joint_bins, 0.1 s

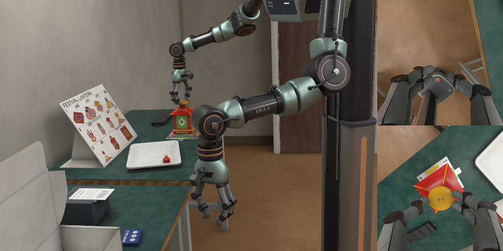R joints -4 56 67 60 -74 -57, 362 -630 171, -1 0 -100, 79 61 -1, 43, tips 0 -30 145, 12 31 147, -12 30 146. L joints 10 21 72 20 -83 126, 461 394 94, 1 0 -100, 68 -74 0, 26, tips 0 22 146, 12 -20 146, -12 -20 146. Torso joints 917. Base. Camera 658 1336 583, -15 -95 -26, -98 18 -7

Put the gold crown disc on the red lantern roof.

129 127 126 127 128 127 58 128 128 128 128 128 128 128 128 128 128 128 128 128 128 128 53 128 128 128 128 128 128 128 128 128 128 128 128 128
